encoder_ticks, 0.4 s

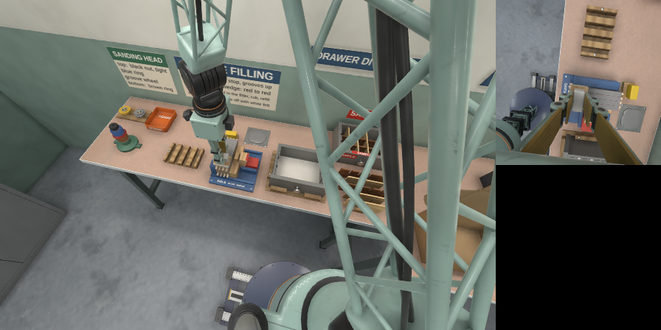R joints -46 33 127 -2 21 138, 442 424 134, 1 -1 -100, 100 0 1, 24. Torso joints 146. Camera 45 226 761, 51 12 -85, 23 -97 0
1523,2419,3493,2025,2284,3618,24,146

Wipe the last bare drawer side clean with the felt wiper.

1579,2451,3414,2005,2322,3581,12,146
